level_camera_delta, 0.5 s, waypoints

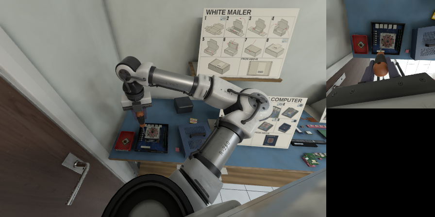R -103 377 325, 1 100 0, 98 -1 21, 31. Base. Head -16 45. Camera 621, 0 71 71, 100 0 0

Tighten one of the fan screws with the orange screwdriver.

R499500498499366500490 E500500
